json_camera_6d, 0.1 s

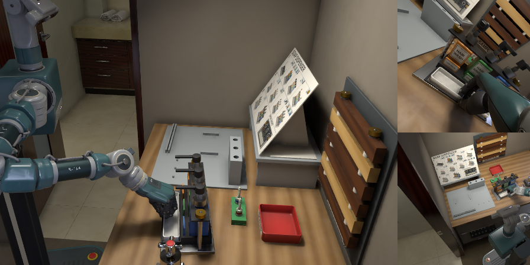R -104 239 1067, 6 88 47, 100 -8 4, 0, tips 15 42 124, 24 53 125, 6 53 125, -10 43 56, -22 41 51. Base. Camera 750, 2 -88 -47
{"arm": {"position": [-0.104, 0.239, 1.067], "rotation": [-0.075, -0.469, 0.880, 0.996, -0.084, 0.040], "gripper": 0.000, "thumb": [0.015, 0.042, 0.124], "index": [0.024, 0.053, 0.125], "middle": [0.006, 0.053, 0.125], "ring": [-0.010, 0.043, 0.056], "little": [-0.022, 0.041, 0.051]}, "base": [0.000, 0.000, 0.000]}

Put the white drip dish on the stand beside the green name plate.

{"arm": {"position": [-0.106, 0.241, 1.068], "rotation": [-0.075, -0.464, 0.882, 0.994, -0.105, 0.029], "gripper": 0.000, "thumb": [0.016, 0.072, 0.108], "index": [0.020, 0.039, 0.118], "middle": [0.005, 0.035, 0.114], "ring": [-0.010, 0.043, 0.056], "little": [-0.021, 0.041, 0.051]}, "base": [0.000, 0.000, 0.000]}
